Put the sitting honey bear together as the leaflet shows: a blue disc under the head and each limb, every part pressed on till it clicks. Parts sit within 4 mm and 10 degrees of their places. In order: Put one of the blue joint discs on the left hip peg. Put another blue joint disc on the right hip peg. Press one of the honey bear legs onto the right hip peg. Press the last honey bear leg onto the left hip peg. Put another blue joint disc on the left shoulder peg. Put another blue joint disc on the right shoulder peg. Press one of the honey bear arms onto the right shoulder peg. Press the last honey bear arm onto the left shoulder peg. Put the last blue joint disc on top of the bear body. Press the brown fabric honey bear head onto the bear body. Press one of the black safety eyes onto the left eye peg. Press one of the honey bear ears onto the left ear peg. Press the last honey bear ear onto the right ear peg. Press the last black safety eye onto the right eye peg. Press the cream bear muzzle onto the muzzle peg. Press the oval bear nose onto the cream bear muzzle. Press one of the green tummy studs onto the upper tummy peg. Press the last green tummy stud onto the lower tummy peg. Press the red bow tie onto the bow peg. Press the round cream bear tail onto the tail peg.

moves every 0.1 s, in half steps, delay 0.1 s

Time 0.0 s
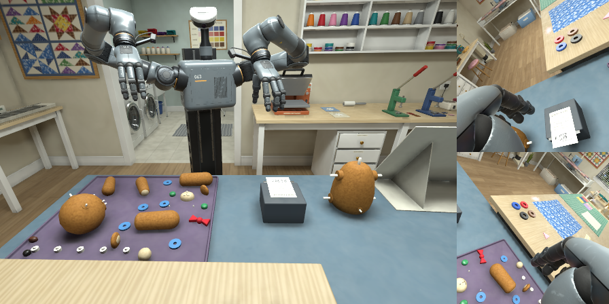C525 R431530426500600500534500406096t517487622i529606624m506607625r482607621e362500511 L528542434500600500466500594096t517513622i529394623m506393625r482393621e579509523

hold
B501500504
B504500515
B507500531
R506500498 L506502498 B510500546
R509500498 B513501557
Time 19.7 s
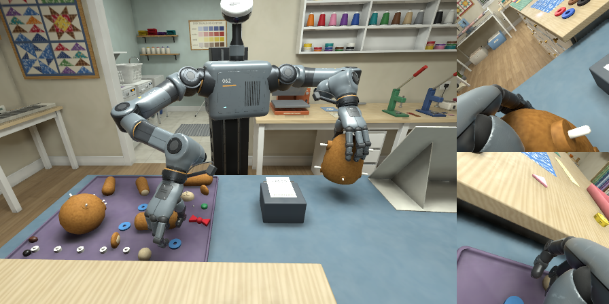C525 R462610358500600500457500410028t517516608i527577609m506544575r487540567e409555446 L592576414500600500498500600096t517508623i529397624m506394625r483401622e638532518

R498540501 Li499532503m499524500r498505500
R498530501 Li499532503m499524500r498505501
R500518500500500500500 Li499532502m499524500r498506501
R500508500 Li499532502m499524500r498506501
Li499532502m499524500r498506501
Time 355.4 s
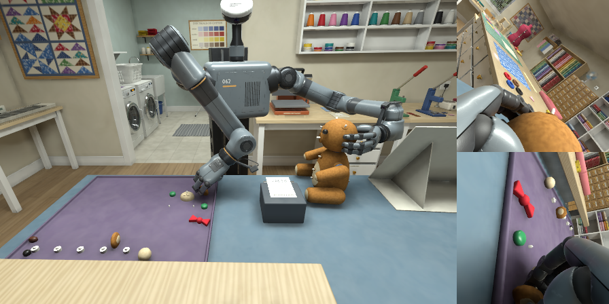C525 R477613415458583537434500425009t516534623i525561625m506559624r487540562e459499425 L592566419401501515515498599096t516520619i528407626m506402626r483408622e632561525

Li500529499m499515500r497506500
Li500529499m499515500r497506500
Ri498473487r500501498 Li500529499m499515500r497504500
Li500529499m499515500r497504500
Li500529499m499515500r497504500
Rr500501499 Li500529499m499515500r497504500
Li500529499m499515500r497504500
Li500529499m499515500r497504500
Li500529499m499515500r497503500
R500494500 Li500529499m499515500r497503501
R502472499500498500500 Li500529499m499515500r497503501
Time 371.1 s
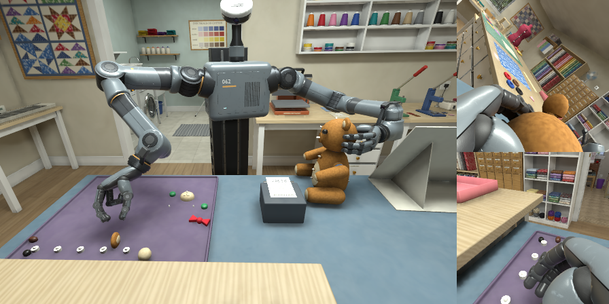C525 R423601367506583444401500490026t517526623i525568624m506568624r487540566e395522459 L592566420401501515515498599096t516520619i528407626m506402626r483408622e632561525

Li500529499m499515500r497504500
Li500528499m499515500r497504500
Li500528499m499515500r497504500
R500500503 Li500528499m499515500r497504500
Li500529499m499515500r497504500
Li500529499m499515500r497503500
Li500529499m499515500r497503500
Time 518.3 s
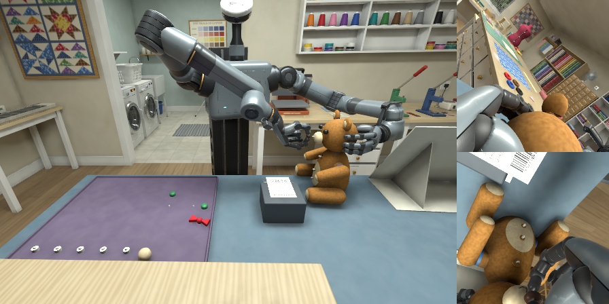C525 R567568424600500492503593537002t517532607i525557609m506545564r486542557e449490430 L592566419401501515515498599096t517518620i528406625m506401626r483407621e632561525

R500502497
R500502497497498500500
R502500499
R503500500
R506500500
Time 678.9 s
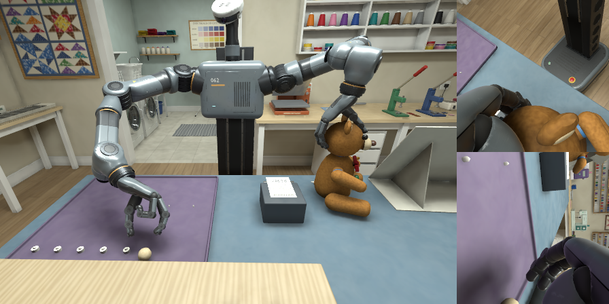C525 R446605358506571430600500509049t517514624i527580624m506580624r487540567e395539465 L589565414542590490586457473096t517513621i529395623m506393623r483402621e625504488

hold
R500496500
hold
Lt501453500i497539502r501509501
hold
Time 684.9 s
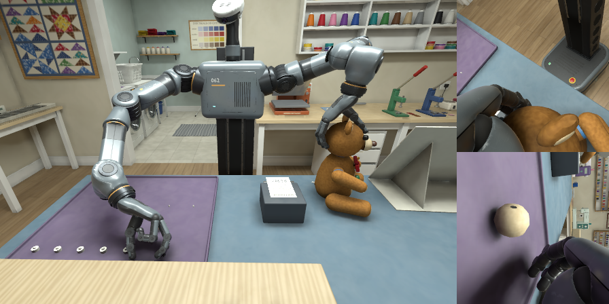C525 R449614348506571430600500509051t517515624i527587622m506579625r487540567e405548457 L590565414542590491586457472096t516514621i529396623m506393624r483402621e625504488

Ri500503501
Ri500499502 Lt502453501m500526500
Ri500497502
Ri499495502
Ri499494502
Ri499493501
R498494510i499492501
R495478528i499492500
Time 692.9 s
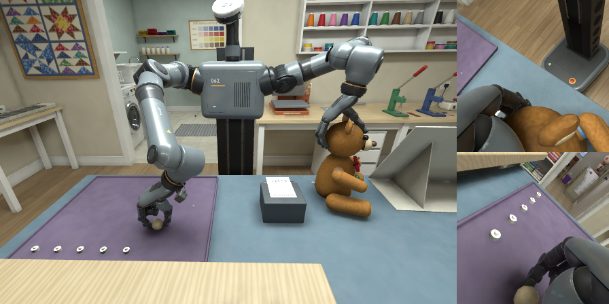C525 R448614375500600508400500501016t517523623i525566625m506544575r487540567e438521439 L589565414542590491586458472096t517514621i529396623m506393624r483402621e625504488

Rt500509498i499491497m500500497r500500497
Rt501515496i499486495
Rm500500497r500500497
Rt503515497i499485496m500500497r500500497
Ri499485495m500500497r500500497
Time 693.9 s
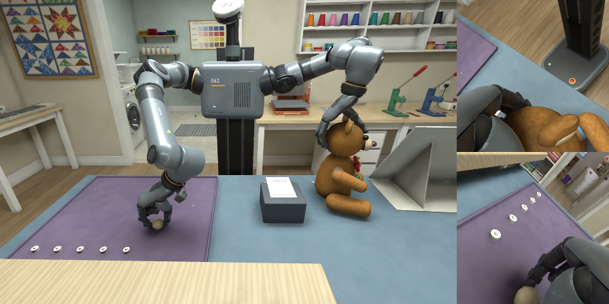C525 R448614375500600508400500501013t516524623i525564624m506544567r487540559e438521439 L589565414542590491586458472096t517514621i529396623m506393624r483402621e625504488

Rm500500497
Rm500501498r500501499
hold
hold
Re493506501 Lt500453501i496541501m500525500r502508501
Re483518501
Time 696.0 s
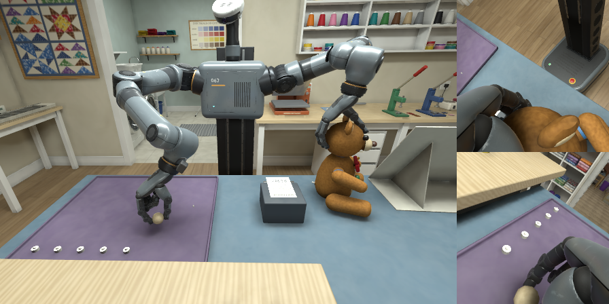C525 R449607373513598483403510479014t518524623i525564624m506545564r486543557e413529448 L589565414542590491586458472096t516514621i529396623m506393624r483402621e625504488

R495500504474478488500
R495500504474478488500
R495502504473480486500
R495504504473480486500
R497504503474478488500
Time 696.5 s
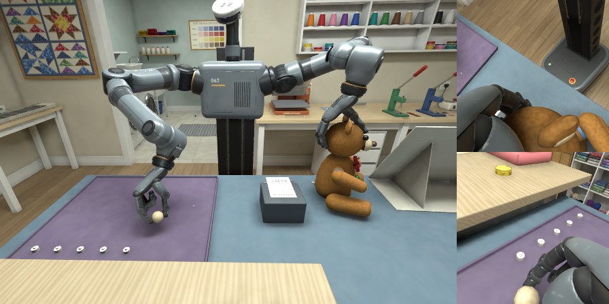C525 R449607373530588463411512456014t517524623i525564624m506545564r486543557e400527458 L589565414542590491586458472096t516514621i529396623m506393623r483402621e625504488

R496506501474478488500
R496506501473478486500
R494506502473480486500
R494508502474480488500
R498510501475480489500e476536536 Lt503453501
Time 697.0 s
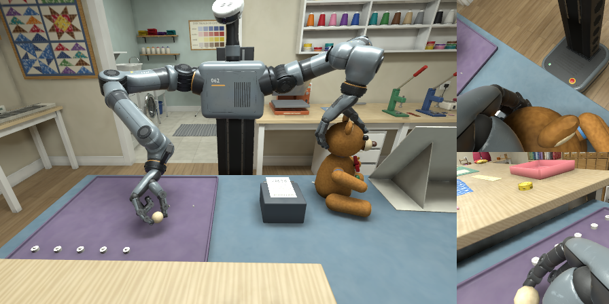C525 R448608373548572451423508437014t517524623i525564624m506545564r486543557e391529468 L589565414542590491586458472096t516514621i529396623m506393623r483402621e625504488

R501510502481484490500e477556541
R504510502485486492500e480584551
R508508501486488493500e486610564
R492508499488492495500e497614571
R484512500489496496500e504584554
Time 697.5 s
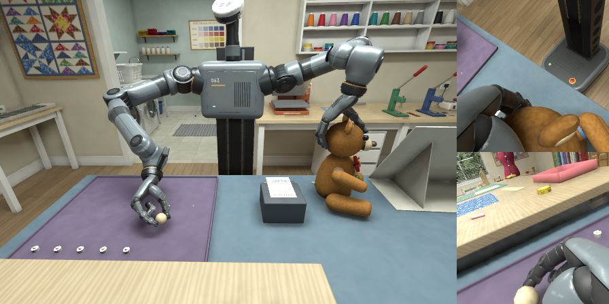C525 R450610373561560448434502425014t517524623i525564624m506545564r486543557e386548480 L589565414542591491586458472096t517514621i529396623m506393624r483402621e625504488

R490516501e507552530
R497518500496500498500e509536516
R500516500e508524509
Re505514506
hold
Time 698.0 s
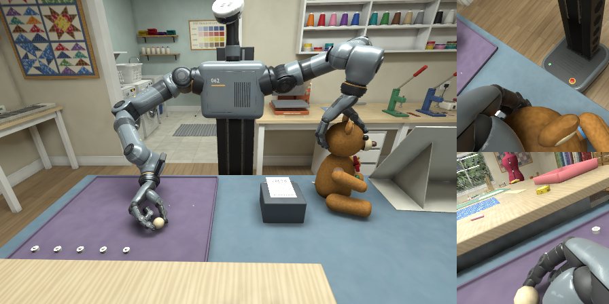C525 R448614373562557446435500424014t517524623i525564624m506545564r486543557e388562489 L589565414542591491586458472096t517514621i529396623m506393624r483402621e625504488

hold
hold
Rt502510498i499492498
Rt500502500i500499500
R500500500t500499500i500501500
Rt500498500i500501500
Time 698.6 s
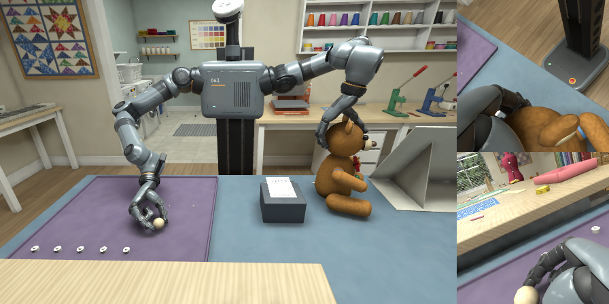C525 R448614373562557446435500424015t517524623i525565625m506545564r486543557e388562489 L589565414542590491586458472096t518514621i529396623m506393623r483402621e625504488

Rt500498500i500501500
Rt500498500i500502500
Rt501493500i501508500m500499503r500499503
Rt501493500i501510500m500499507r500499505
Rt500495500m500499507r500499505
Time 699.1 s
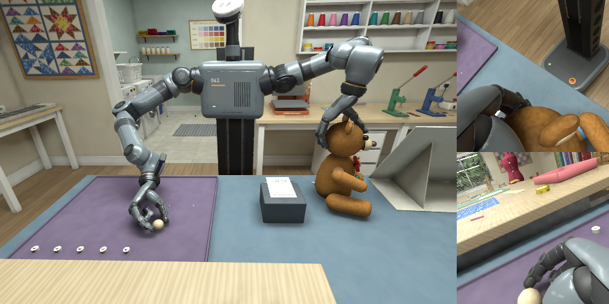C525 R448614373562557446435500424019t516521623i525568625m506545564r486543557e388562489 L589565414542590491586458472096t518514621i529396623m506393624r483402621e625504488

Rm500500506r500499505
Rm500500504r500499505 Lt500453501i496542501r501506500
Rm500500503r500499504
Rm500500502
Lr502507500
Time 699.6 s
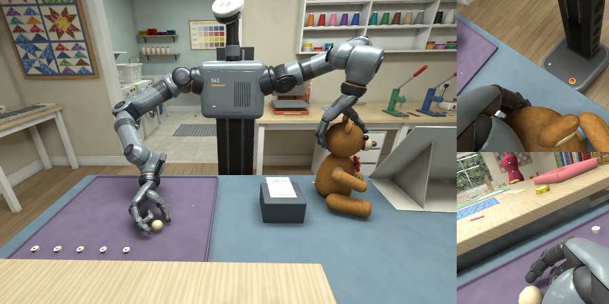C525 R448614373562557446435500424029t517515623i526577625m506543574r487541566e388562489 L589565414542590491586458472096t517514621i529396623m506393623r483402621e625504488

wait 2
Lr502508501
hold
R497496503
R486486512e491496518
R479476518e486492527
R480466520e483480523
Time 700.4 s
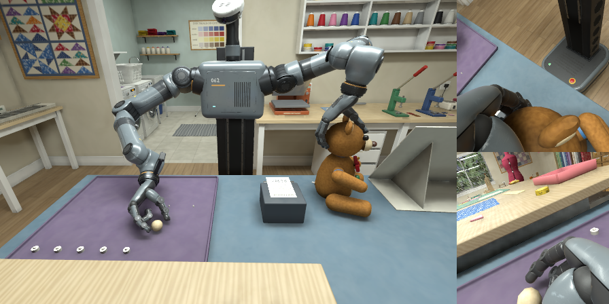C525 R447612374562557446435500424029t517515623i526577625m506544575r487541566e387562491 L589565414542590491586458472096t517514621i529396623m506393623r483402621e625504488

R483460514
R489462509
R494470505
R497484503
hold
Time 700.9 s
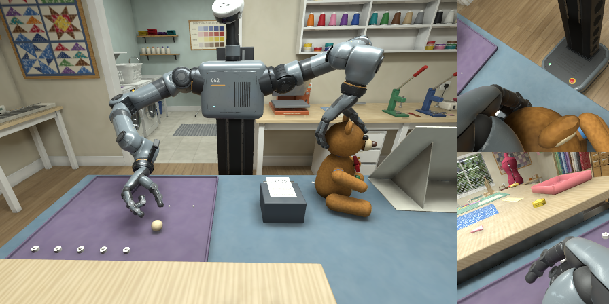C525 R443603378562557446434500424029t517515623i526577625m506544575r487541566e383556495 L589565414542590491586458472096t517514621i529396623m506393623r483402621e625504488

hold
hold
hold
R502490499502492512500
R505482496504482523500
R506478492504474533500
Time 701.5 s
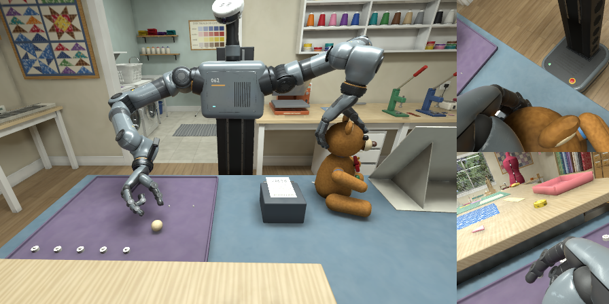C525 R443602378561559448436498423029t517515623i526577625m506544575r487541566e383553494 L589565414542590491586458472096t517514621i529396623m506393624r483402621e625504488

R509480492507468542500
R512482490508464546500
R514484488507464549500 Lt502453501r501507500
R515488490507464549500
R516492491507464549500
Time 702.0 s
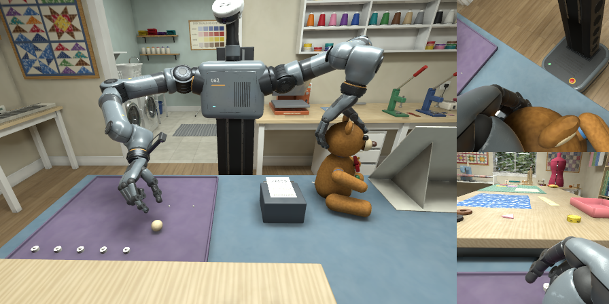C525 R445598376548581466462485409029t517515623i526577625m506544575r487541566e383538484 L589565414542590491586458472096t517514621i529396623m506393623r483402621e625504488

R516496491507462549500 Lr502508501
R518498490507462549500
R518500490507464549500
R516502491507464549500
R518506493509464548500
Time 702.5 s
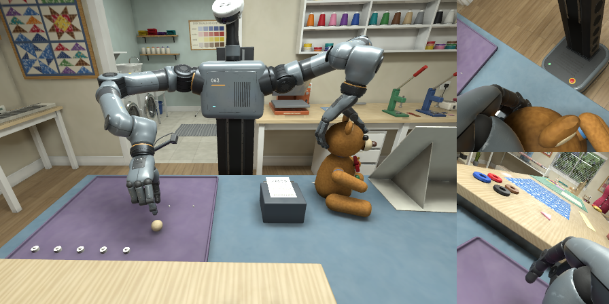C525 R448597374510598486508485401029t517515623i526577625m506544575r487541566e388531472 L589565414542590491586457472096t517514621i529396623m506393623r483402621e625504488

R516510494506466545500
R512514495504474536500
R506514498502482524500
R502510499502490512500
R500504500501498504500
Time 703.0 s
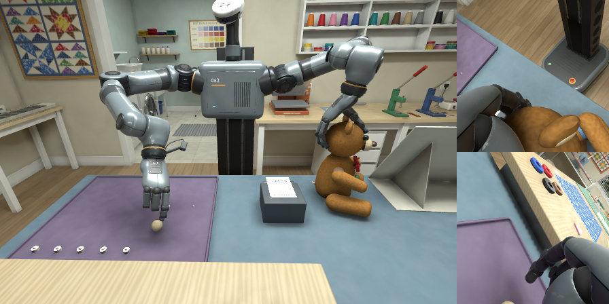C525 R451600372478597490538499407029t517515623i526577625m506544575r487541566e395530463 L589565414542590491586458472096t517514621i529396623m506393623r483402621e625504488

hold
hold
R496520498
R492540496
R488548495
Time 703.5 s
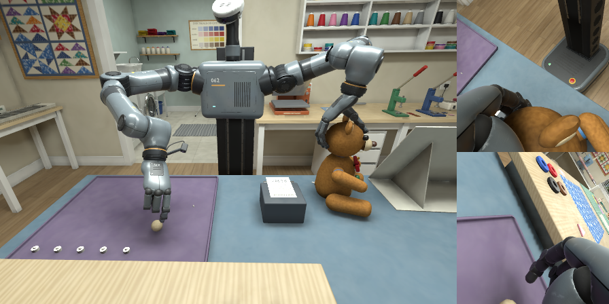C525 R450602372476597490539500408029t517515623i526577625m506544575r487541566e396531463 L589565414542590491586458472096t517514621i529396623m506393623r483402621e625504488

R490542495
R495532497
R496520498
hold
hold
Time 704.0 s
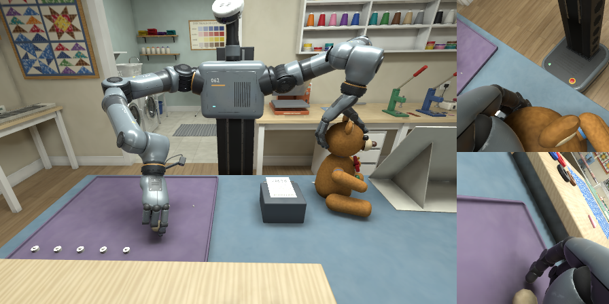C525 R448613371476597490539500408029t517515623i526577625m506544575r487541566e397535462 L589565414542590491586458472096t517514621i529396623m506393623r483402621e625504488

R500500500
hold
Rt500503500i500497500
Rt500505500i499495500
Rt500505500
Rt500504500i499495500
Rt500504500i499495500
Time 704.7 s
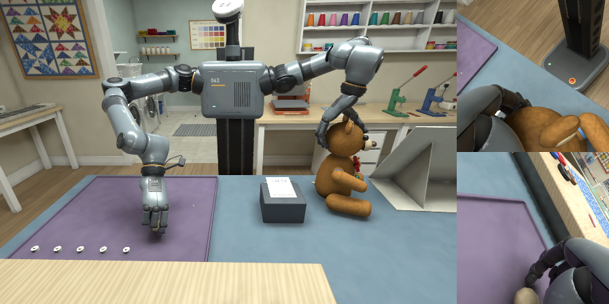C525 R448613371476597490539500408023t517519623i526573625m506544575r487541566e397535462 L589565414542590491586458472096t517514621i529396623m506393623r483402621e625504488

Rt500504500i499495500
Rt500504500i499495500
Rt500504500i499495500
Rt501500500i500498500
Rt501506499i500493498m500500499r500500499
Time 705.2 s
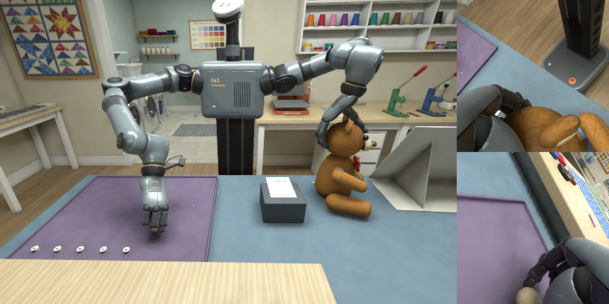C525 R448613371476597490539500408016t516523624i525567625m506544575r487541566e397535462 L589565414542590491586457472096t517514621i529396623m506393623r483402621e625504488

Rt501512497i499488496m500500497r500500497
Rt501516496i499485495
Rm500500497r500500497
Rt503516496i499485495m500500497r500500497
Rm500500497
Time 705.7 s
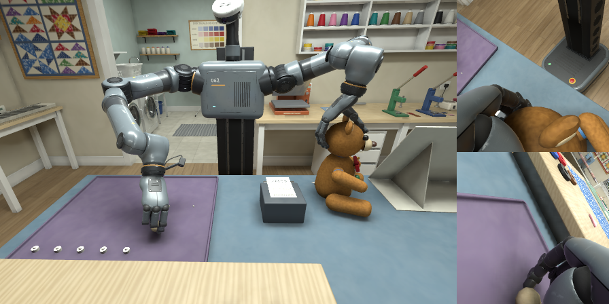C525 R448613371476597490539500408013t515525623i525565625m506544571r487541563e397535462 L589565414542590491586457472096t517514621i529396623m506393623r483402621e625504488

Rm500500497r500500497
hold
Ri499484495m500500497r500501497
hold
hold
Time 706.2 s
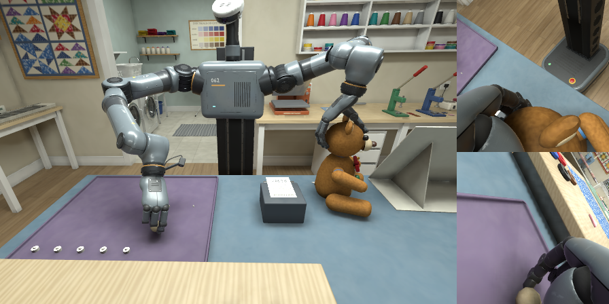C525 R448613371476597490539500408013t515525623i525565625m506544567r487541559e397535462 L589565414542590491586458472096t517514621i529396623m506393623r483402621e625504488

Rt505515497m500501498r500501498
hold
hold
R500480500499504496500
R498464501501510492500
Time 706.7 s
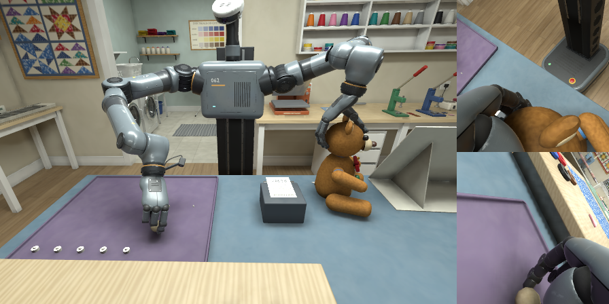C525 R448613371476597490538500408014t516524623i525565625m506545564r486542556e397535462 L589565414542590491586458472096t517514621i529396623m506393623r483402621e625504488

R496468501500518487500
R497482500499526483500
R497492500500530482500
R496496501500530482500
R496498501499530480500
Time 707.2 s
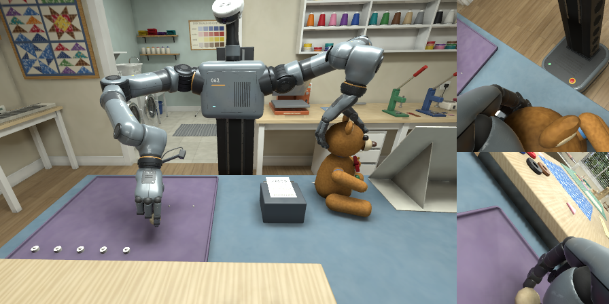C525 R448607371489599493517495402014t517524623i525565625m506545564r486542556e395534464 L589565414542590491586458472096t517514621i529396623m506393623r483402621e625504488

R496500501500528482500
R498500501500528482500
R498502501499530480500
R496506501499530480500
R496506501500530482500
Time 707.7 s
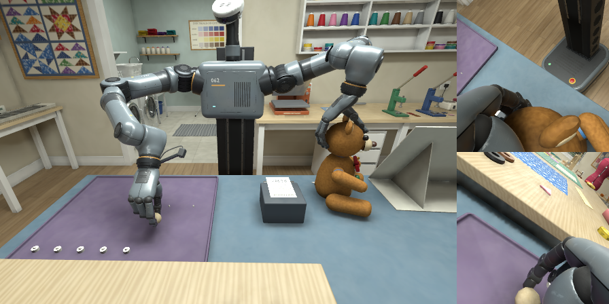C525 R447607372506600493487494401014t517524623i525565625m506545564r486542556e393536466 L589565414542590491586458472096t517514621i529396623m506393623r483402621e625504488

R497508503500528482500
R498508501500528482500
R497512503499528483500
R498516501499526483500
R498518501501518489500
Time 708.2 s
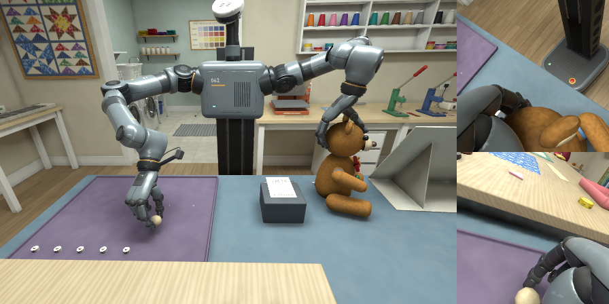C525 R447610372521597489460498408014t517524623i525565625m506545564r486542556e393539467 L589565414542590491586458472096t517514621i529396623m506393623r483402621e625504488

R498518501500508494500
R500516500
R500514500
R500510500
hold
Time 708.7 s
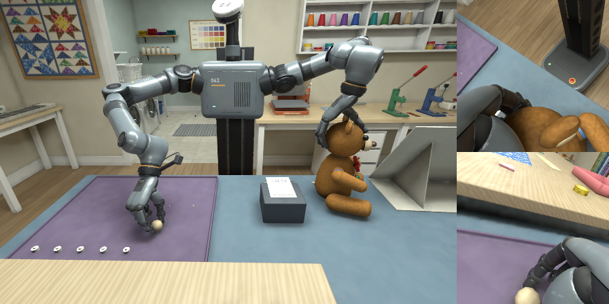C525 R447613372525596488455500411014t517524623i525565625m506545564r486542556e393541467 L589565414542590491586458472096t517514621i529396623m506393623r483402621e625504488

hold
Rt502516496i499485495m500500499
R500500500500500500500
Lt501452501r502507500
hold
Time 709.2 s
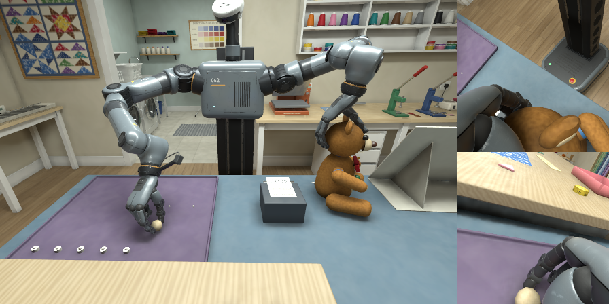C525 R447613372525596487455500411014t516524623i525565625m506545564r486542556e393541467 L589565414542590491586458472096t517514621i529396623m506393623r483402621e625504488

hold
Rt503514497i499487496 Lr502508501
Rt501506499i499494499
Rt500499500i500501500
Ri500501500
Rt500498500i500501500
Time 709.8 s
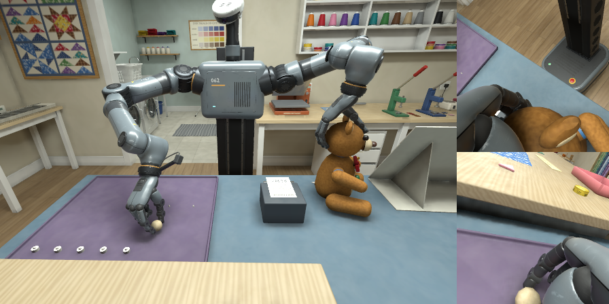C525 R447613372525596487455500411015t515524623i525566625m506545563r486542556e393541467 L589565414542590491586458472096t517514621i529396623m506393623r483402621e625504488

Rt500498500i500502500
Rt500495500i500505500m500500501r500500501 Lr502507500
Rt501491500i501511500m500499505r500499505
Rt501494500i501509500m500498507
R500500500m500499507r500499505 Lr502508501
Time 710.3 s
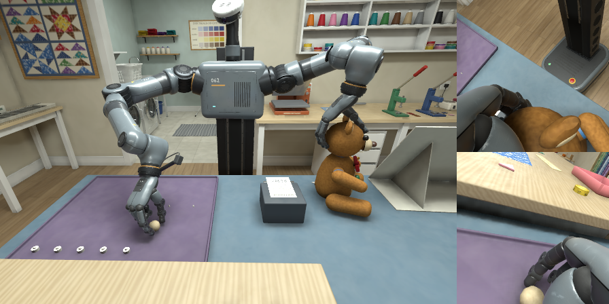C525 R447614372524596488455500411024t516518623i526572625m506544565r487542558e393541467 L589565414542590491586458472096t517514621i529396623m506393623r483402621e625504488

Rm500500506r500499505
Rm500501504r500499505
Rm500501503
hold
Rr500500501
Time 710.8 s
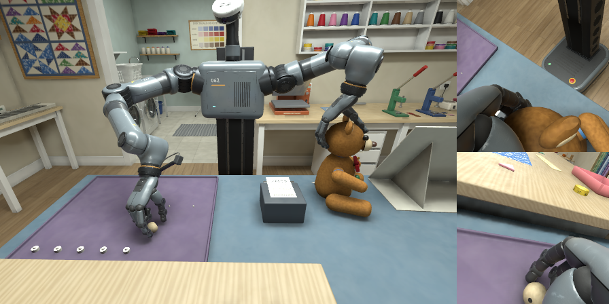C525 R447614372525596488455500411029t516515623i526578625m506544574r487540565e393541467 L589565414542590491586457472096t517514621i529396623m506393623r483402621e625504488

hold
Lm500524500r502507500
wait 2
R497486503 Lr502508501
R493470504
R491458505
R491454505
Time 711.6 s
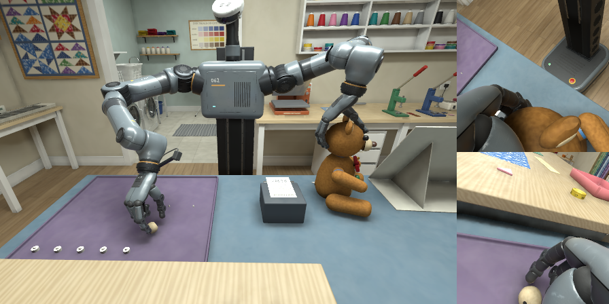C525 R446609372524596487455500411030t516515623i526578625m506544575r487540567e392540468 L589565414542590491586457472096t517514621i529396623m506393623r483402621e625504488

R495454504
R497458503
R497472500
Lr502507500
Lr502507500
